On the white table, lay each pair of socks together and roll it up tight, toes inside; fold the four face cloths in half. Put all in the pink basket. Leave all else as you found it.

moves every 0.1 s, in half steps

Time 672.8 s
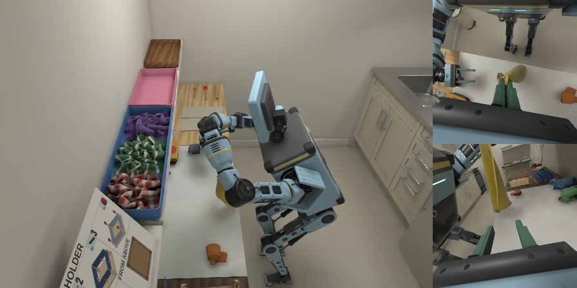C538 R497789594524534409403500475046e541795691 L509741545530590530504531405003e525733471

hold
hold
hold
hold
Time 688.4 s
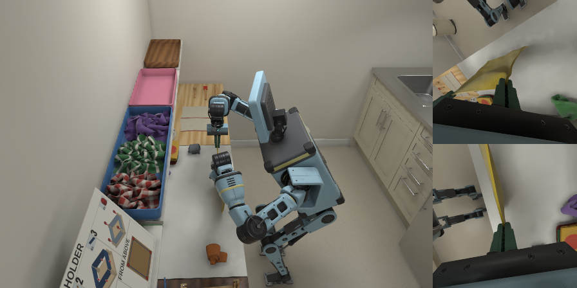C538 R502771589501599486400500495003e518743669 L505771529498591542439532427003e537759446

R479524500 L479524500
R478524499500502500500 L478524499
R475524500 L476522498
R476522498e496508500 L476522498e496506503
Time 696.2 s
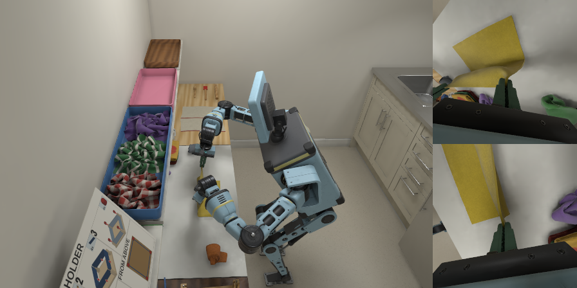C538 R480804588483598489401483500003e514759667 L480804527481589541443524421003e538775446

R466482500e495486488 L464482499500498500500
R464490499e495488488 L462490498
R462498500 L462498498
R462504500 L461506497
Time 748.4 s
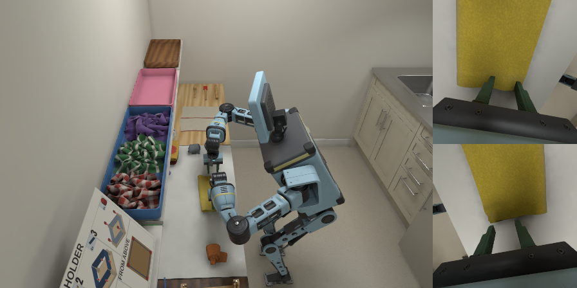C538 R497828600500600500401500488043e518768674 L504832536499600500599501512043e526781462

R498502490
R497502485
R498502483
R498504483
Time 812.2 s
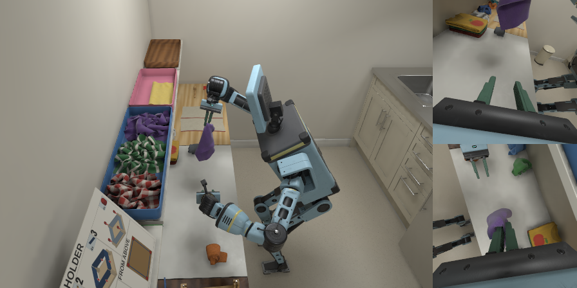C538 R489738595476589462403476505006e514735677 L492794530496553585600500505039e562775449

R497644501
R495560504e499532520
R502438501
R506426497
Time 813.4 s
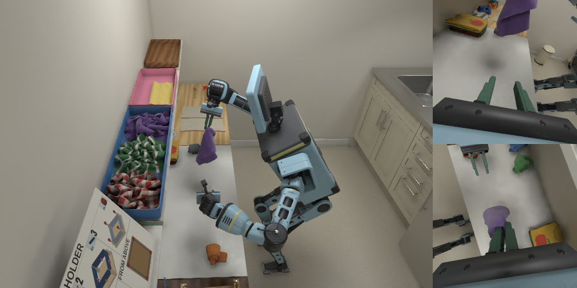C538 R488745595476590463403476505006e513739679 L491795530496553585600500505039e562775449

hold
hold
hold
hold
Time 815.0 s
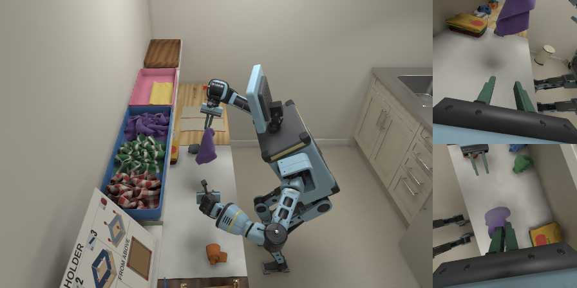C538 R488745595476590463403476505006e513739679 L491795530496553585600500505039e562775449

hold
hold
hold
hold
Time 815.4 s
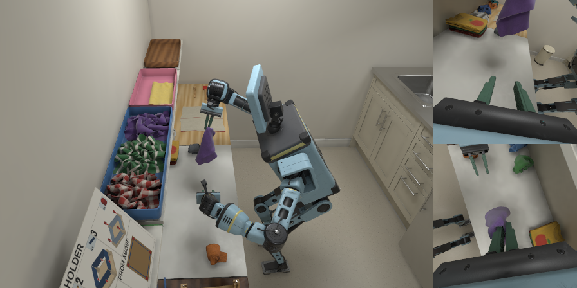C538 R488745595476590463403476505006e513739679 L491795530496553585600500505039e562775449

hold
hold
hold
hold
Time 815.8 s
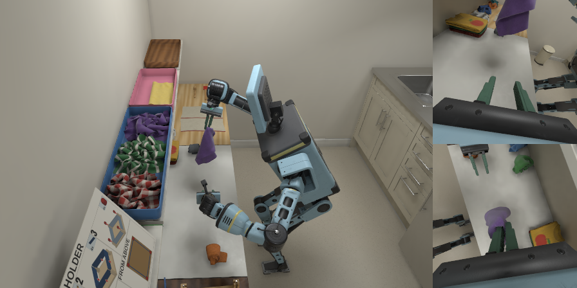C538 R488745595476590463403476505006e513739679 L491795530496553585600500505039e562775449

hold
hold
hold
hold
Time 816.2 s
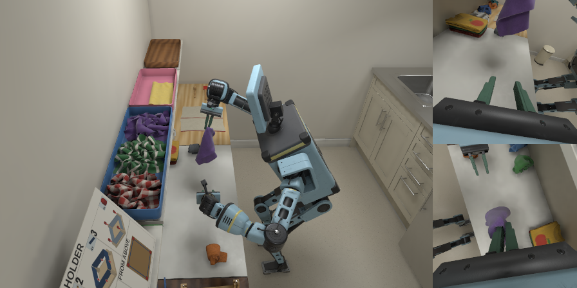C538 R488745595476590463403476505006e513739679 L491795530496553585600500505039e562775449

hold
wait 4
R500500500501494503500 L501502503
R500498500504488505500 L501502507502500501500
R500498500505482507500 L502502513503500499500
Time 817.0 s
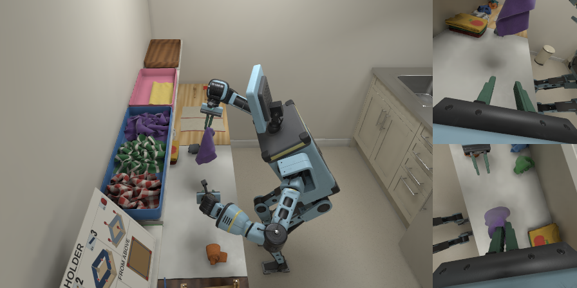C538 R488745595476590463403474501006e513739679 L491795531496553585600500505039e562776449

R500498500506476510500 L501502514504500500503
R500500500508474511500 L503502515504500500500
R500500500508474511500 L503502515504500500500
R500500500505474512500 L503502515
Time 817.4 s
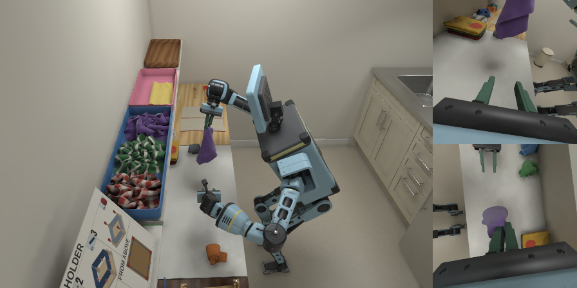C538 R488744595476590463407468481006e513740678 L492795534496550586600500505042e561777449

R500498500505474512500 L501504514504500500500
R500498500508474511500 L501504514
R501500498508474511500 L501502514504500500503
R500500500508474511500 L503502515
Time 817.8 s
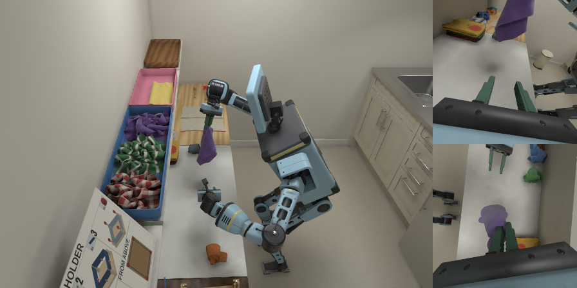C538 R488744595476590463416462462006e512740678 L492796537496548588600500505045e561778450

R500498500508474511500e502496501 L503502515504500500500
R500498500506474510500 L503502515
R500498500506474510500 L503504515504500500500
R500500500505474512500 L503504515504500500500
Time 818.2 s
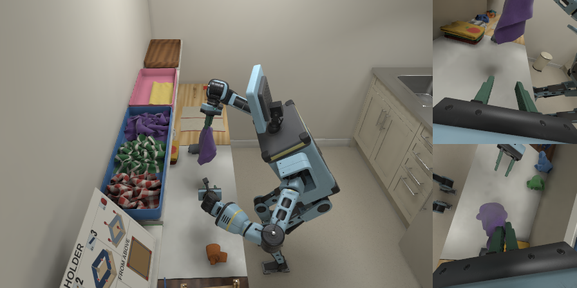C538 R488744595476590463428458445006e512740678 L493797541496545589600500505045e560780450

R500500500507474513500 L501502514504498500500
R500500500508474511500 L501502514
R500498500508474511500 L503504515504500500503
R498498499506476510500 L503504515
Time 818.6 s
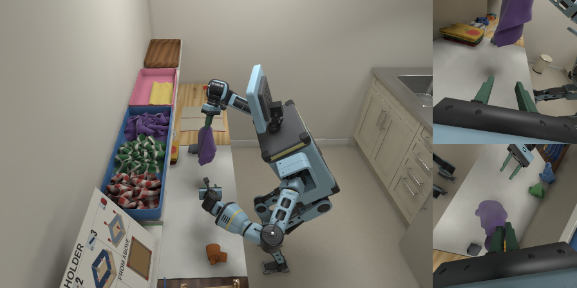C538 R488744595476590463445456429006e512741677 L493797544495542590600500505048e560781451

R498498499506476510500 L503502515504500500500
R500500500508474511500 L503502515
R502500501507474513500 L501502514504500500500e496500503
R500498500505474512500 L501502514504500500500
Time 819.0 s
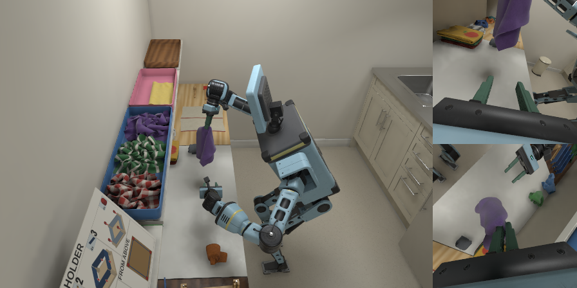C538 R488744595476590463463456418006e512741677 L494798547495540592600500505048e559782452

R500498500506474510500 L501502514
R500500500505480507500 L502504513503500499500
R500500500503488506500 L502502508
R500500500503494504500 L500500504502500501500
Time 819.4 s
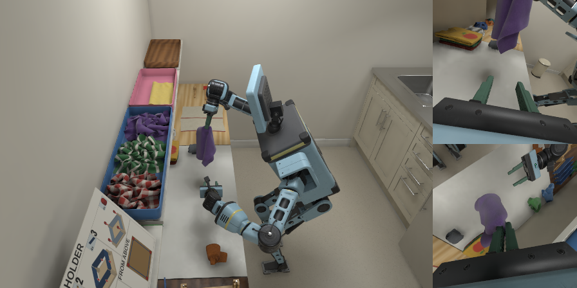C538 R488743595476589462478457412006e512742677 L494798550495538592600500505048e558783452

hold
L500500500
hold
hold
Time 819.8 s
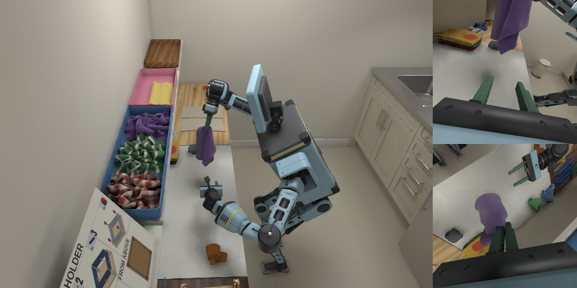C538 R488743595476590463479458412006e511742677 L494798550495537593600500505048e558783452

hold
R500500500500498500500
hold
hold
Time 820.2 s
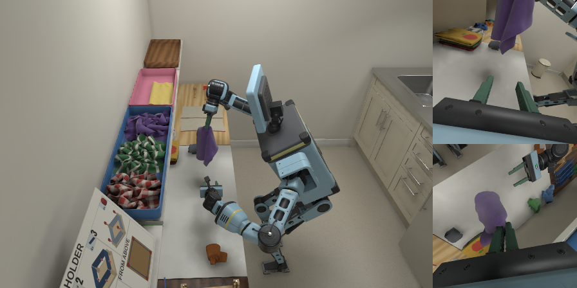C538 R488743595476590463479458412006e511742677 L494798550495537593600500505048e558783452

hold
hold
hold
hold
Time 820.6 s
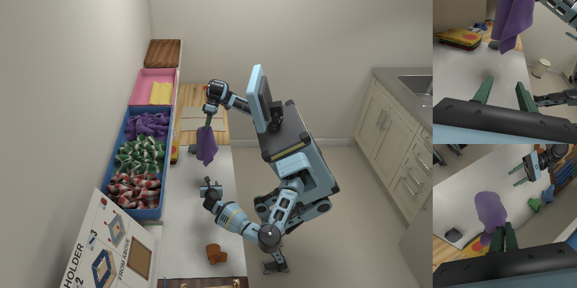C538 R488743595476590463479458412006e511742677 L494798550495537593600500505048e558783452

hold
hold
hold
hold
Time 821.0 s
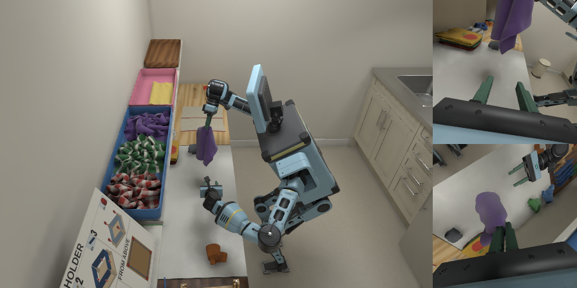C538 R488743595476590463479458412006e511742677 L494798550495537593600500505048e558783452

hold
hold
hold
hold
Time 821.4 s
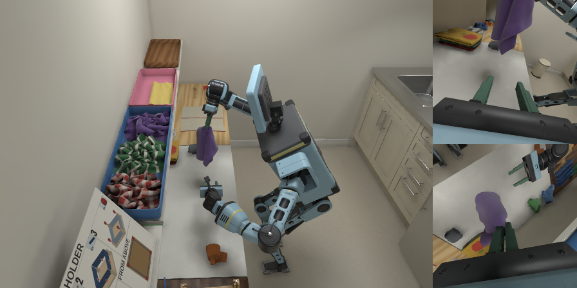C538 R488743595476590463479458412006e511742677 L494798550495537593600500505048e558783452

hold
hold
hold
hold
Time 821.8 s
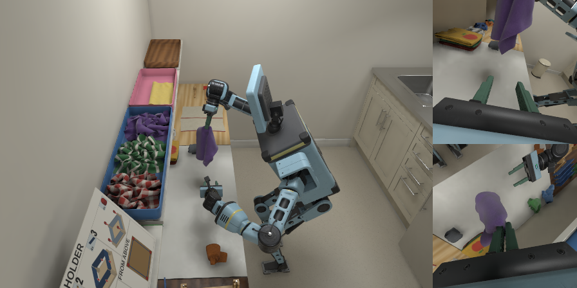C538 R488743595476590463479458412006e511742677 L494798550495537593600500505048e558783452

hold
hold
hold
hold
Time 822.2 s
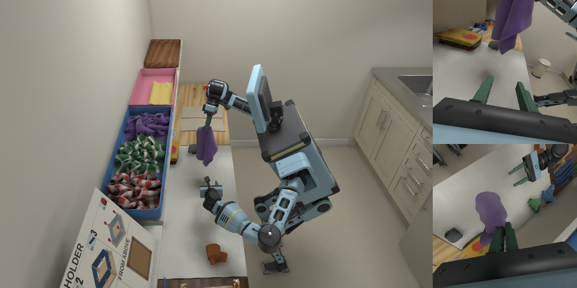C538 R488743595476590463479458412006e511742677 L494798550495537593600500505048e558783452

hold
hold
hold
hold
hold
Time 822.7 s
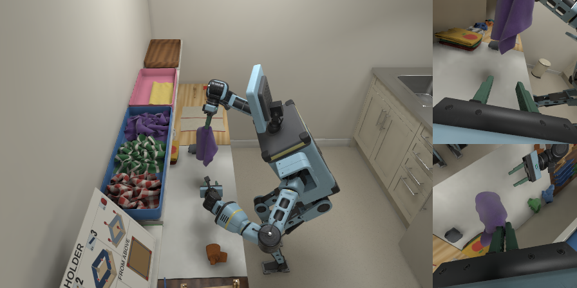C538 R488743595476590463479458412006e511742677 L494798550495537593600500505048e558783452

hold
hold
R500498500501496503500 L499498506
R498498499503490504500 L498496512503500499500
R498496499503484506500 L496496520504500500500
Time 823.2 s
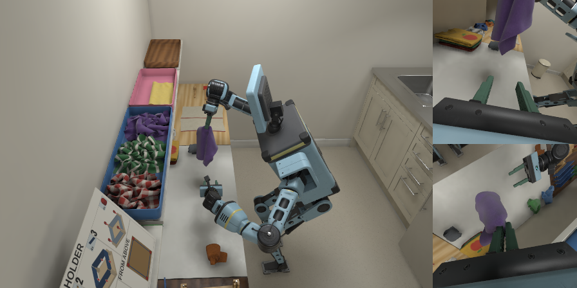C538 R488743595476590463483458411006e511742676 L494798551495537593600500505048e557783453

R498496499505480507500e504490502 L496496525504500500500
R497496501506480510500e508482506 L496494525504500500500
R497494501506480510500e511480513 L496492525504500500497
R497494501504480509500 L495492527504500500500
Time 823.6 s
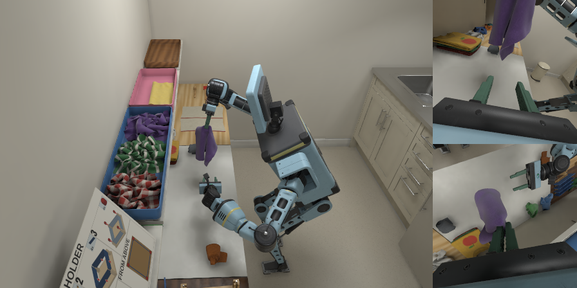C538 R488742595476590463499462408006e513739677 L493797557495534594600500505048e554785455

R497494501504480509500 L495492527504500500496
R496498500505478507500 L496494525504500500500
R498496499505478507500 L496494525504500500500
R498496499504480509500 L495494527504500500500
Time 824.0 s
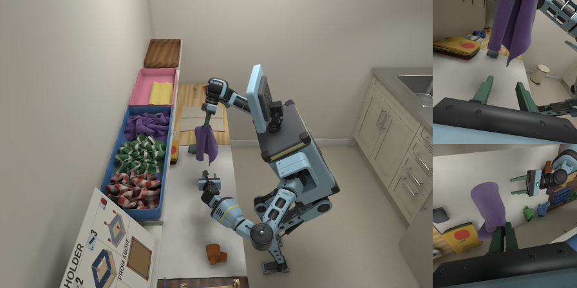C538 R487741595476590462516465408006e513738677 L492795563495530595600500505045e551787458

R497496501506480510500 L495494527504500500497e485502510
R497496501506480510500 L496492525504500500500e485500510
R498494499506480510500 L494492524504500500500e487506511
R496494498505478507500 L493494526504500500500e486508513
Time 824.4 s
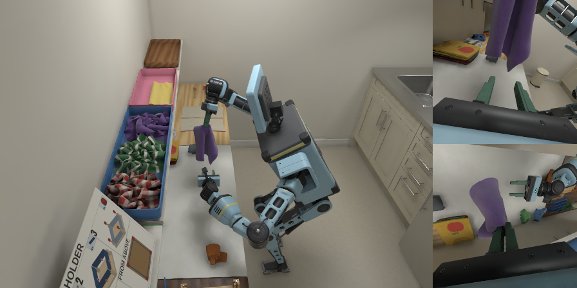C538 R486740595475589463532471410006e512738676 L491794568496527596600500505042e547788461

R496496500505480507500 L496494525504500500500e486504513
R497498501503484506500 L496496520504500502500
R500498500502488505500 L497498514
L499498506
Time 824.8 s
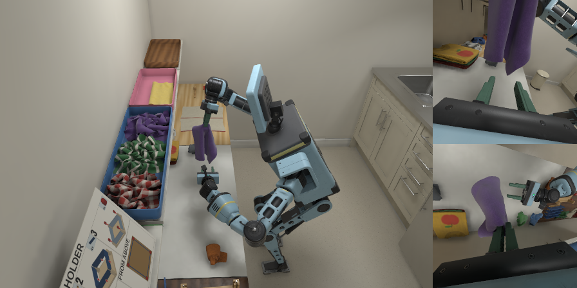C538 R486740595476589462545476414006e512738676 L490793573495525597600500505042e545789463

hold
R500500500502500501500
hold
hold
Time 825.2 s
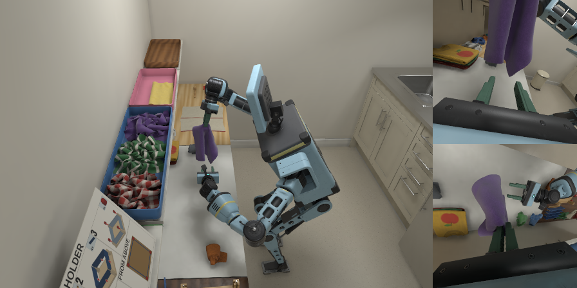C538 R486740595476590463545476414006e512738676 L490793573495525597600500505042e544789463

hold
hold
hold
hold
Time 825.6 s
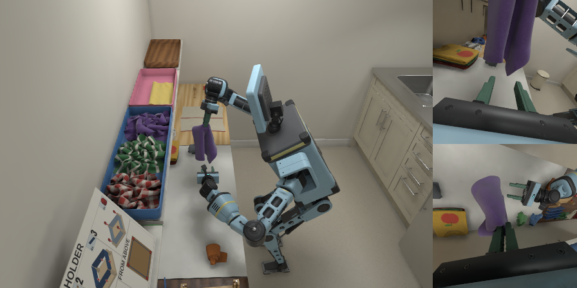C538 R486740595476590463545476414006e512738676 L490793573495525597600500505042e544789463

hold
hold
hold
hold
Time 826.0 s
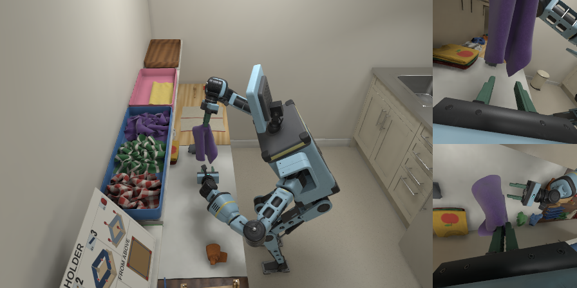C538 R486740595476590463545476414006e512738676 L490793573495525597600500505042e544789463

hold
hold
hold
hold
hold
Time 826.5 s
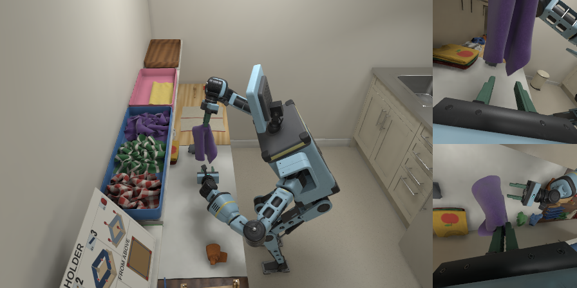C538 R486740595476590463545476414006e512738676 L490793573495525597600500505042e544789463

hold
hold
hold
hold
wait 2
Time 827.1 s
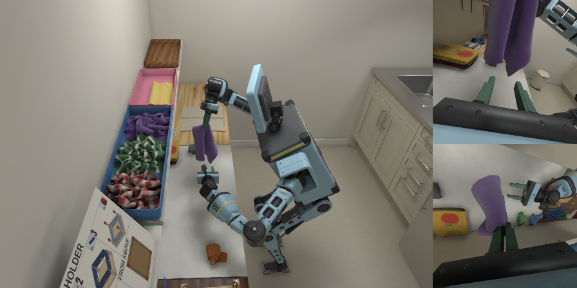C538 R486740595476590463545476414006e512738676 L490793573495525597600500505042e544789463

hold
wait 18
L503504504503500499500
L505506507504500500500
L508508511506500501500
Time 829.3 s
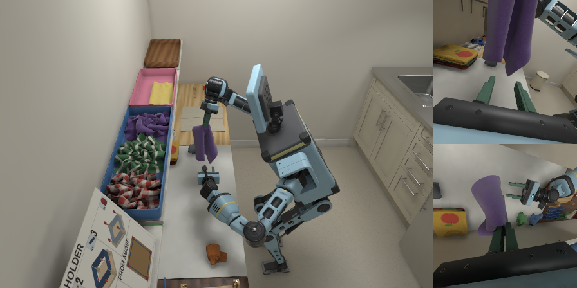C538 R486740595476590463545476414006e512738676 L490793574495523597600500505042e545790464

L510510512507500499500
L510512512507500499500
L509510514507500499500
L510510515507500499500
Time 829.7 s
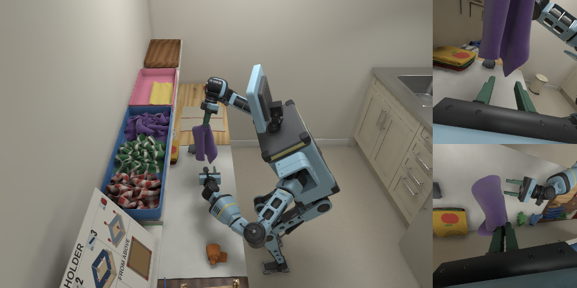C538 R486740595476590463545476414006e512738676 L492796577496517598600499505042e546794465

L510510512506500501500
L508510511506500501500
L505506507
L503504504503500499500
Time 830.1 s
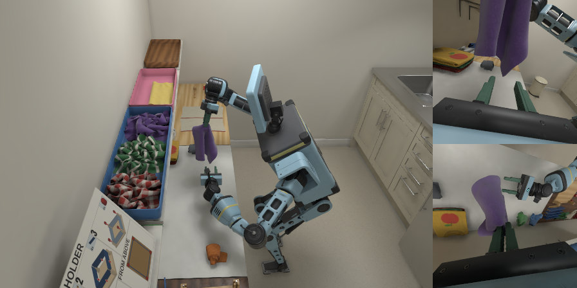C538 R486740595476590463545476414006e512738676 L494798579495514599600500505042e547798466

hold
L500500500
hold
L501500503
L500500509
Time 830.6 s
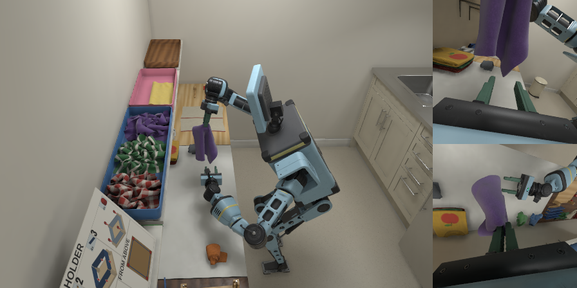C538 R486740595476590463545476414006e512738676 L494798579495513599600499505042e547798466

L499500515
L497500523
L496502532499500502500e478494515
L496502537
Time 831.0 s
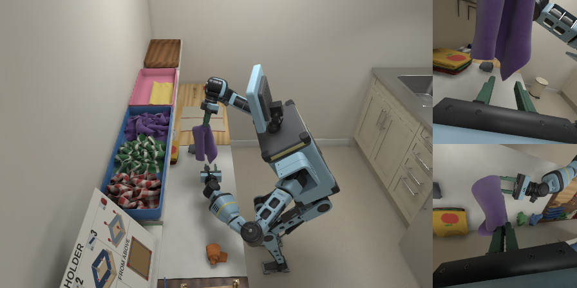C538 R486740595476590463545476414006e512738676 L493798585495513599600500505042e543798469

L495500534500498500497
R500498500 L495500534
L497502535
L497500535497500501497
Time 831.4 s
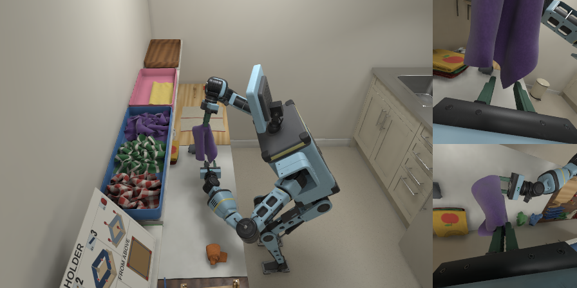C538 R486740595476590463545476414006e512738676 L492798593495514599600500505036e539798474

L495500534497500501496
L496500525500500500500
L498500517
L498500508
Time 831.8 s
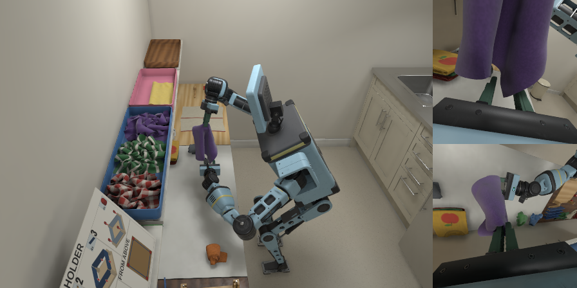C538 R486740595476590463545476414006e512738676 L491798598495514599600500505035e535798478

hold
hold
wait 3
L500500500500500500496
hold
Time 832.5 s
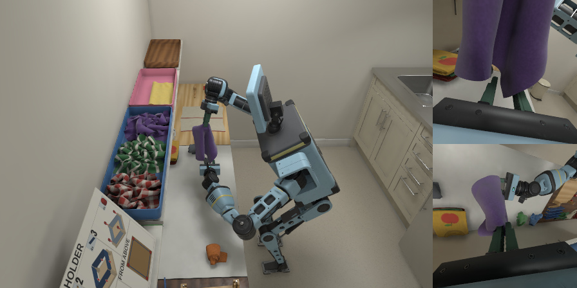C538 R486740595476590463545476414006e512738676 L491798598495514599600500505031e535798478

L500500500500500500496
L500500500500500500496
L502500501500500500496
hold
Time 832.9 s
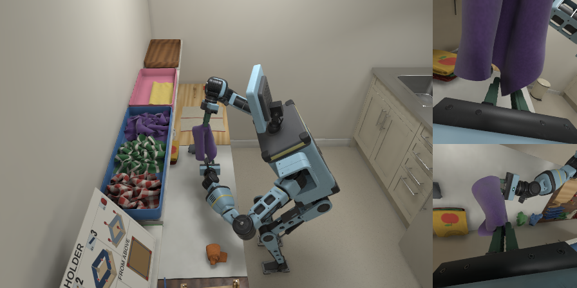C538 R486740595476590463545476414006e512738676 L491798598495514599600500505023e535798478

L500500500500500500496
hold
L500500500500500500497
L500500500
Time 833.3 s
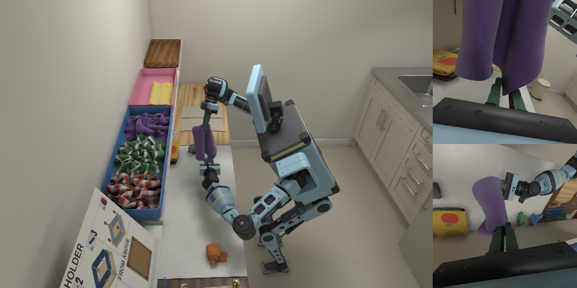C538 R486740595476590463545476414006e512738676 L491798598495514599600500505016e535798478

hold
hold
L500500500500500500496
hold
L500500500500500500497
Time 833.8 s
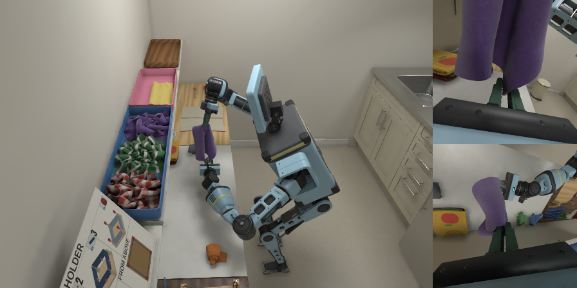C538 R486740595476590463545476414006e512738676 L491798598495514599600500505009e535798478

hold
hold
hold
L500500500500500500497
hold
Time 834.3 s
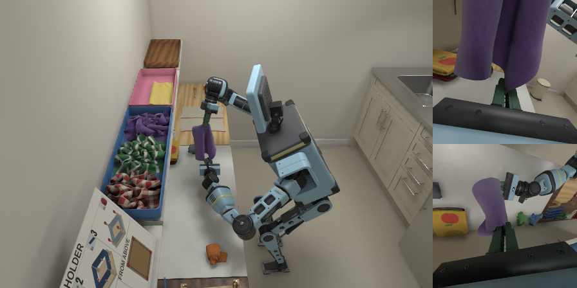C538 R486740595476590463545476414006e512738676 L491798598495514599600500505004e535798478

hold
hold
L500500500500500500497
hold
hold
